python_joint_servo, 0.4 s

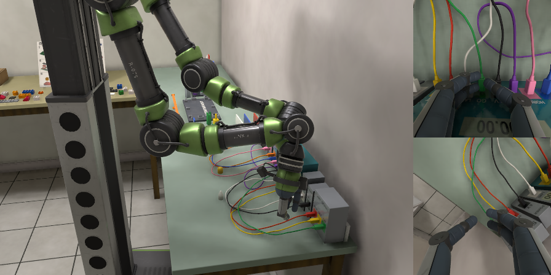R joints 9 8 94 -26 -109 -77, 501 -306 901, 12 21 -97, 48 84 24, 15, tips 0 -17 145, 12 16 146, -12 16 146. L joints -31 27 55 -29 -103 -58, 537 -5 838, -1 -7 -100, -5 100 -7, 4, tips 0 11 144, 12 -11 146, -12 -11 147. Torso joints 726. Base. Camera 306 -1095 1508, -2 90 -44, 100 2 -2
right.servo_j([0.165, 0.142, 1.638, -0.455, -1.910, -1.343])
right.gripper.move(0.015)
right.move_thumb(0.000, -0.017, 0.145)
right.move_index(0.012, 0.016, 0.146)
right.move_middle(-0.012, 0.016, 0.146)
left.servo_j([-0.544, 0.475, 0.956, -0.513, -1.793, -1.005])
left.gripper.move(0.004)
left.move_thumb(0.000, 0.011, 0.144)
left.move_index(0.012, -0.011, 0.146)
left.move_middle(-0.012, -0.011, 0.147)
torso.move(0.726)
base.move(0.000, 0.000, 0.000)

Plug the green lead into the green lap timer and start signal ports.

right.servo_j([0.163, 0.147, 1.628, -0.455, -1.909, -1.340])
right.gripper.move(0.016)
right.move_index(0.012, 0.015, 0.147)
right.move_middle(-0.012, 0.015, 0.147)
left.servo_j([-0.522, 0.536, 0.860, -0.519, -1.748, -1.002])
left.gripper.move(0.000)
left.move_thumb(0.000, -0.004, 0.138)
left.move_index(0.012, 0.002, 0.141)
left.move_middle(-0.012, 0.003, 0.141)
